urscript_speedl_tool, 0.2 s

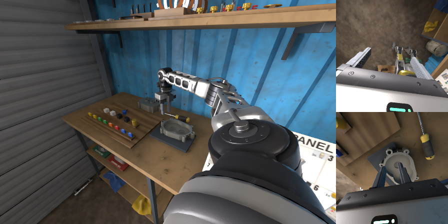R -12 374 607, 0 100 -1, 75 1 66, 34. L -413 153 -186, 0 100 0, 53 0 85, 110. Base. Head -58 32. Camera 507, 0 53 85, 100 0 0

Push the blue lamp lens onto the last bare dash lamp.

speedl(in_tool([0.105, -0.104, 0.016, -0.02, 0.02, 0.20]), a=5) # right
rq_move(176) # right
speedl(in_tool([0.000, 0.000, 0.000, 0.00, 0.00, 0.00]), a=5) # left
rq_move(0) # left
set_base([0.000, 0.000, 0.00])
set_head([0.00, 0.00])
